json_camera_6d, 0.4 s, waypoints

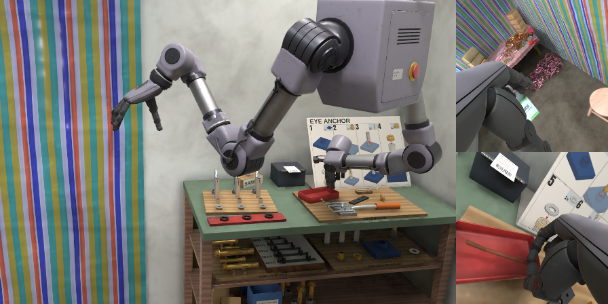R 393 138 1886, 4 95 30, 9 -30 95, 0, tips 16 39 108, 21 53 110, 5 45 63, -12 42 56, -28 40 51. L -252 -74 1385, -7 95 31, 100 4 9, 96, tips 15 12 123, 26 -105 124, 5 -106 125, -16 -106 122, -40 -102 103. Base. Camera 704, 3 -96 -28
{"right": {"position": [0.393, 0.138, 1.886], "rotation": [-0.995, 0.015, 0.096, 0.087, -0.303, 0.949], "gripper": 0.000, "thumb": [0.016, 0.039, 0.108], "index": [0.021, 0.053, 0.110], "middle": [0.005, 0.045, 0.063], "ring": [-0.012, 0.042, 0.056], "little": [-0.028, 0.040, 0.051]}, "left": {"position": [-0.252, -0.074, 1.385], "rotation": [-0.067, -0.315, 0.947, 0.995, 0.043, 0.085], "gripper": 0.096, "thumb": [0.015, 0.012, 0.123], "index": [0.026, -0.105, 0.124], "middle": [0.005, -0.106, 0.125], "ring": [-0.016, -0.106, 0.122], "little": [-0.040, -0.102, 0.103]}, "base": [0.000, 0.000, 0.000]}

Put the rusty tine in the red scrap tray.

{"right": {"position": [0.382, 0.141, 1.912], "rotation": [-0.996, 0.049, 0.079, 0.060, -0.300, 0.952], "gripper": 0.000, "thumb": [0.017, 0.044, 0.105], "index": [0.021, 0.047, 0.106], "middle": [0.005, 0.045, 0.063], "ring": [-0.012, 0.042, 0.056], "little": [-0.027, 0.040, 0.051]}, "left": {"position": [-0.252, -0.074, 1.384], "rotation": [-0.067, -0.315, 0.947, 0.996, 0.043, 0.085], "gripper": 0.096, "thumb": [0.015, 0.012, 0.123], "index": [0.026, -0.105, 0.124], "middle": [0.005, -0.106, 0.125], "ring": [-0.016, -0.106, 0.122], "little": [-0.040, -0.102, 0.103]}, "base": [0.000, 0.000, 0.000]}
